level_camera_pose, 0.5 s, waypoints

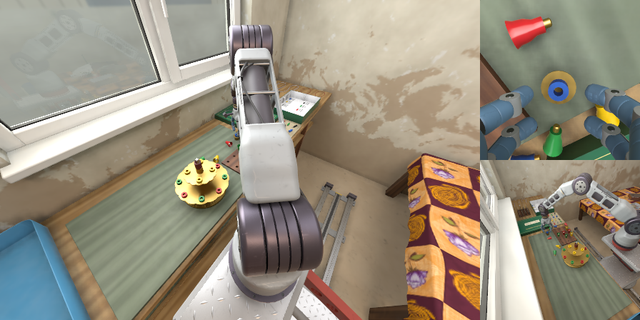R -6 557 799, 0 100 -1, -39 1 92, 51, tips 18 -34 147, 18 33 147, -18 33 147, -18 -33 147. Base. Head -53 45. Camera 623, 0 71 71, 100 0 0
R498639450500600499461501592051t500500500i500500500m500500500r500500500 B500500500 E500500

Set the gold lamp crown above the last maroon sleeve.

R499648449501600500460500592036t500509500i500492500m500491500r500509500
